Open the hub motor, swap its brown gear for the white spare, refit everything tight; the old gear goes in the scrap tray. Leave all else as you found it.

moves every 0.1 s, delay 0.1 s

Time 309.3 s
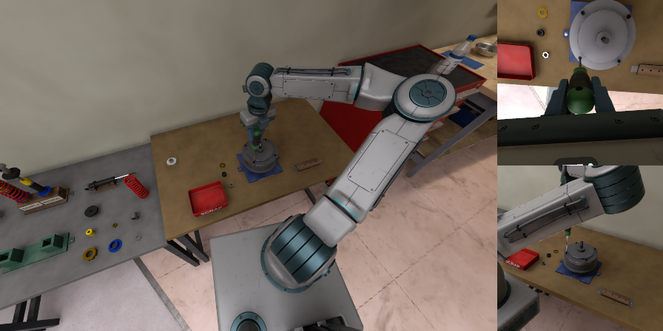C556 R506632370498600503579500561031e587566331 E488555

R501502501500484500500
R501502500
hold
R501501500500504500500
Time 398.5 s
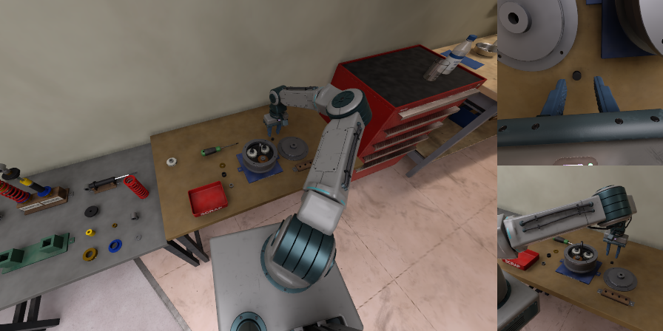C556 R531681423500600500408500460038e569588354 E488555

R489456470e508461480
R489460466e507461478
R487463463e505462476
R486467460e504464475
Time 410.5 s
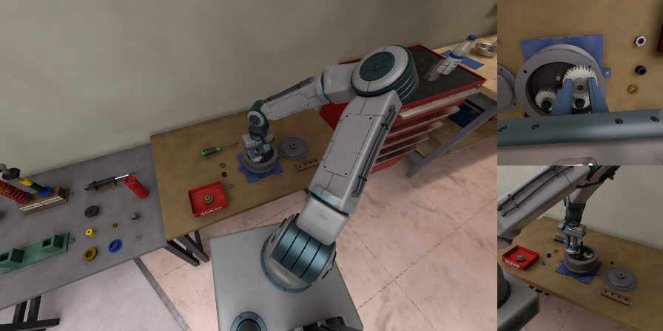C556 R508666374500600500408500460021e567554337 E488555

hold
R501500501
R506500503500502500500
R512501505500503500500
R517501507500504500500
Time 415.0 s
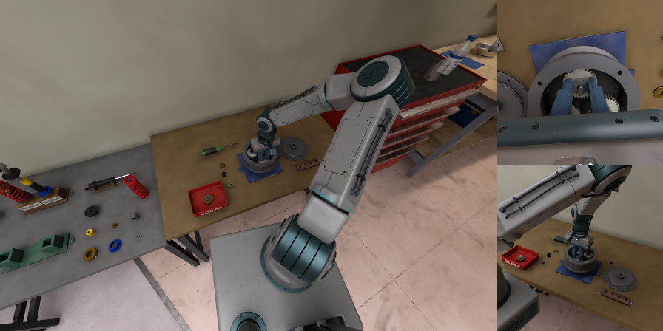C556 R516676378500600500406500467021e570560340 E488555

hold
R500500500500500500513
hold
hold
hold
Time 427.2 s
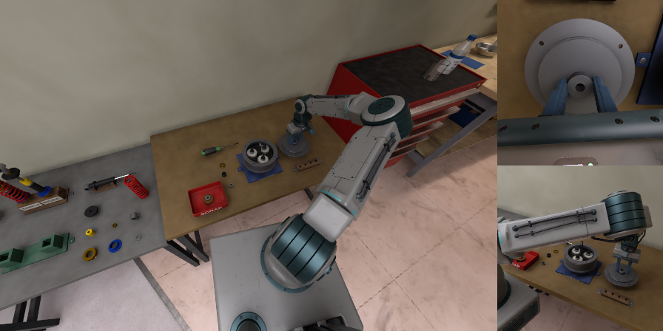C556 R557683411500600500413500451035e587583340 E488555

R477450488500497500500e493466488
R471453485500497500500e491467488
R466458482500497500500e490470489
R461464479500497500500
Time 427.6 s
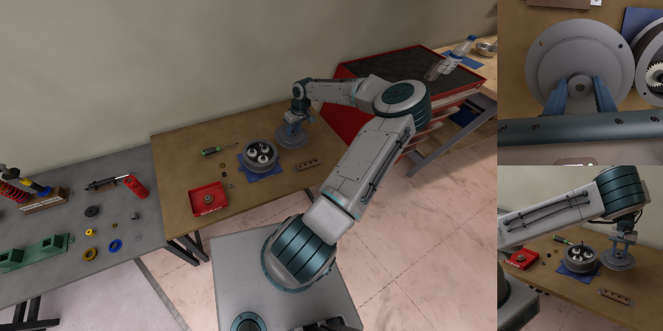C556 R549662407500600500415500448035e585569335 E488555

R458470477500497500500
R455474476500497501500
R455481476499497501500e484482497
R456488476499497500500e484487501
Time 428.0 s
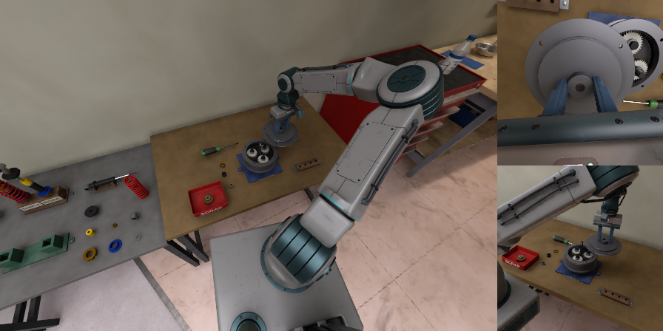C556 R532649397500600501417500444035e579557331 E488555

R460496479500497500500e485491504
R468504483500498500500
R478509488
R488511494500499500500
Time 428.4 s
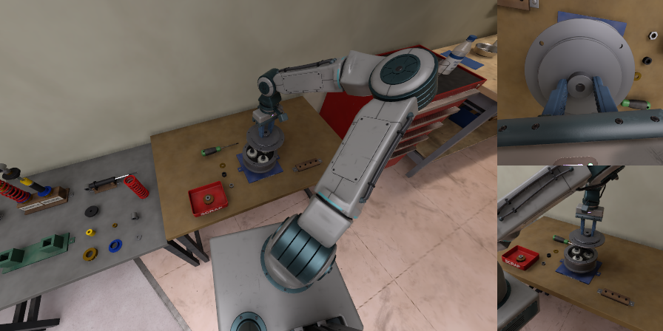C556 R516648388501600500419501441035e573553332 E488555

R495508497
R499504499
hold
hold
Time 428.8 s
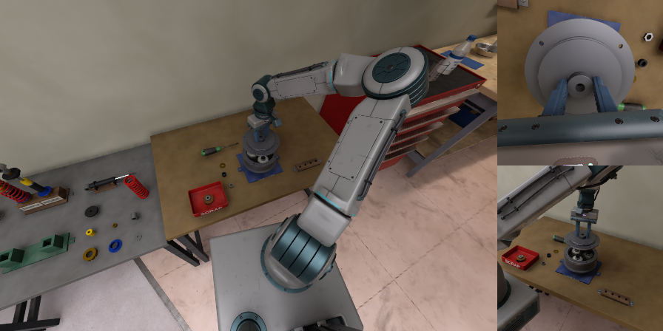C556 R512651387501600500420501440035e571553334 E488555

hold
R500505500500492501500
R500511500500485501500
R500514499500488500500
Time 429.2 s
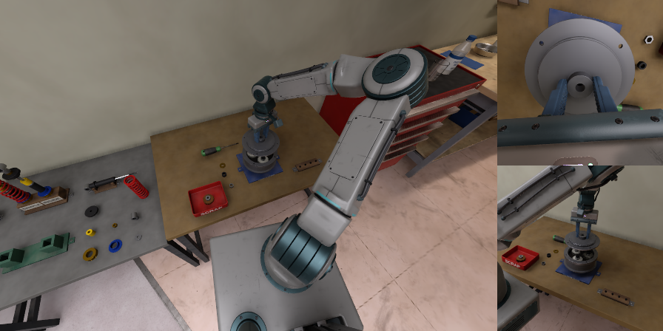C556 R512653387500600500425500434035e571554334 E488555

R500511499e502509505
R500506499500499500500e502506503
R501502500
hold
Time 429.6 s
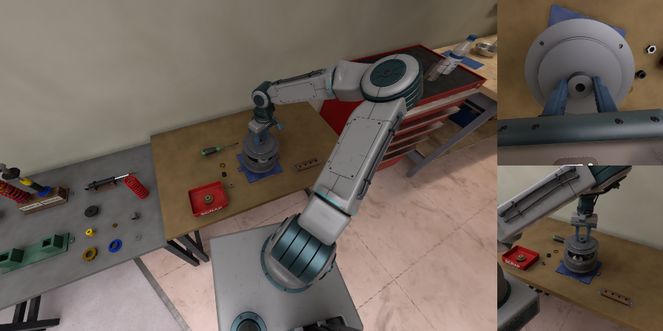C556 R512657386500600500430500429035e572558336 E488555

hold
R500504500
R500508500500502500500
R500509500500508500500
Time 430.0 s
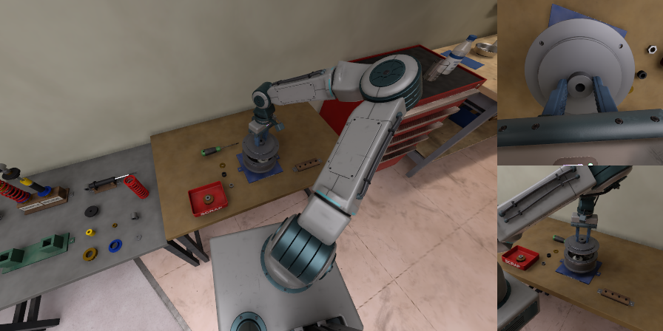C556 R512658387500600500430500429035e572558337 E488555

R500507500500515500500
R500505499500519500500
R500505500500518500500e495499502
R500503500500511500500
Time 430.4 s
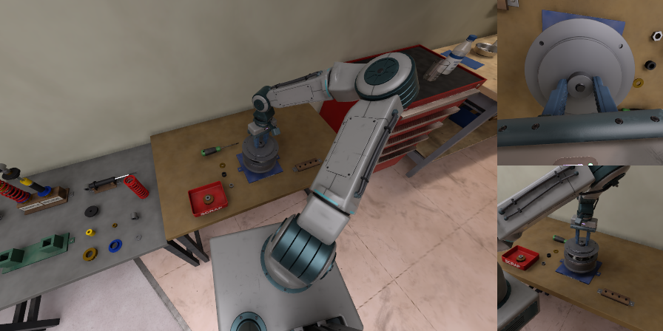C556 R512661387500600500416500446035e570558338 E488555

R500501500
R500499500500501500500
hold
R500501500
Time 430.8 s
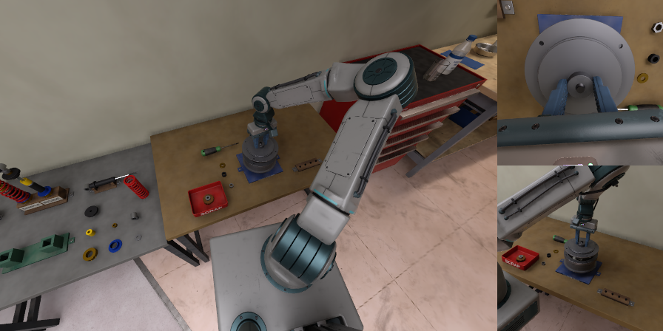C556 R512662387500600500413500452035e570558338 E488555

R500509499
R500517499
R500518500
R500514500
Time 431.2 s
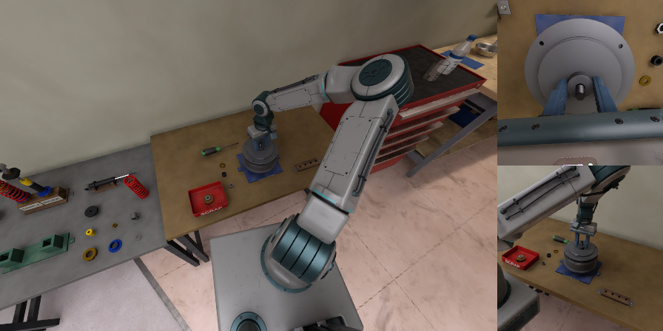C556 R512666386500600500413500452035e570559339 E488555

R500507499
R500502499
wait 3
R500500500500499500500
hold
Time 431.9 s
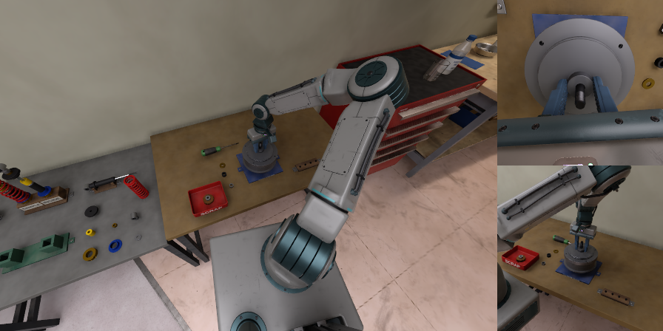C556 R512669386500600500413500451035e569561341 E488555

hold
R500500500500500500510
R500500500500500500509
hold
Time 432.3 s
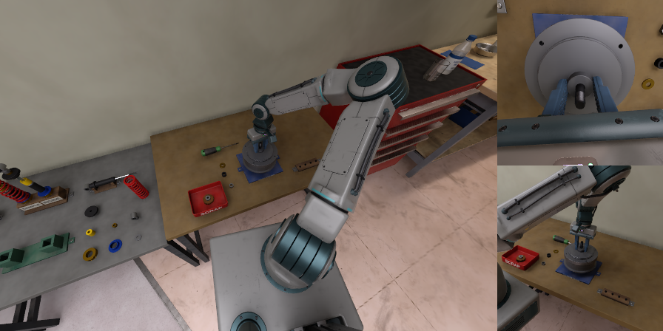C556 R512669386500600500413500451043e569561341 E488555

hold
R500499500
R500491500
R500482500e503493493
R500471500e504488489
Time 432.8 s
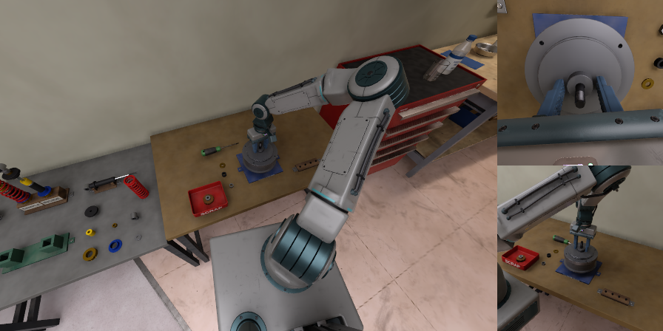C556 R512668386500600500413500451044e569560340 E488555

R501465500e503485486
R509468499500505500500
R519479497499511500500
R534494496499518500500
